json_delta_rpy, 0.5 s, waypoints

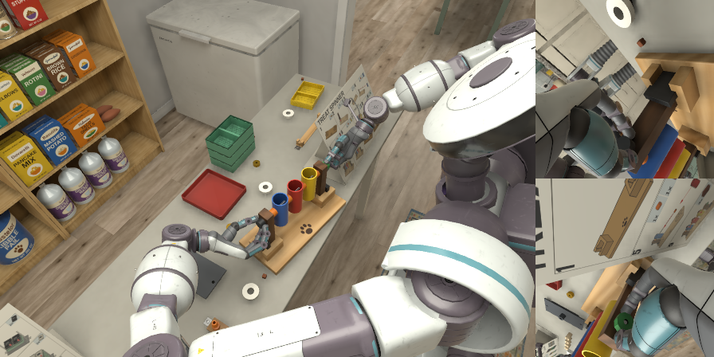R 460 -258 985, 21 98 -1, 9 -3 -100, 11, tips 19 37 153, 24 81 155, 9 55 80. L 528 76 982, -21 -98 0, 85 -18 49, 17, tips 23 -37 153, 34 -73 154, 8 -76 154. Base. Camera 138 541 1907, 38 -53 -76, -84 -53 -6

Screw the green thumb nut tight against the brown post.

{"right": {"position": {"x": -0.1, "y": -0.5, "z": 0.7}, "rotation": {"roll": 1.4, "pitch": 6.9, "yaw": 0.4}, "grip": 0.00, "thumb": {"thumb_x": 7.7, "thumb_y": 24.4, "thumb_z": -7.8}, "index": {"index_x": 3.2, "index_y": -24.0, "index_z": -7.8}, "middle": {"middle_x": 0.0, "middle_y": -0.2, "middle_z": 0.0}}, "left": {"position": {"x": 0.3, "y": 0.5, "z": 0.7}, "rotation": {"roll": -0.1, "pitch": -0.2, "yaw": 0.1}, "grip": 0.02, "thumb": {"thumb_x": -1.1, "thumb_y": -27.7, "thumb_z": -10.0}, "index": {"index_x": -2.2, "index_y": 12.0, "index_z": -4.9}, "middle": {"middle_x": -0.6, "middle_y": 14.4, "middle_z": -6.8}}, "base": {"forward": -0.5, "left": -0.5, "turn_left": 0.0}}
